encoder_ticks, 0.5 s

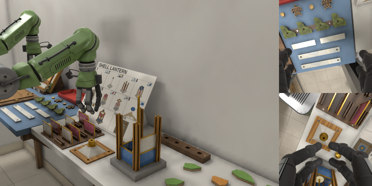R joints -12 -19 67 66 120 148 89, 467 -115 181, 2 2 -100, 74 67 3, 12, tips 18 -14 146, 18 14 147, -18 14 147, -18 -14 147. L joints 36 -35 85 67 73 -162 126, 359 402 224, 0 0 -100, 0 -100 0, 126, tips 18 74 147, 18 -74 147, -18 -74 147, -18 74 147. Torso joints 847. Base. Camera 158 -1080 561, 45 84 -30, 88 -47 1
1916,1831,2815,2799,3418,3735,3066,12,18,-14,146,18,14,147,-18,14,147,-18,-14,147,2460,1652,3019,2812,2875,201,3487,126,18,74,147,18,-74,147,-18,-74,147,-18,74,147,847,0,0,2048

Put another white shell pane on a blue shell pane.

1740,1872,2601,2911,3490,3629,3554,11,18,-14,146,18,14,147,-18,14,147,-18,-14,147,2461,1652,3022,2810,2877,200,3488,126,18,74,147,18,-74,147,-18,-74,147,-18,74,147,846,0,0,2048
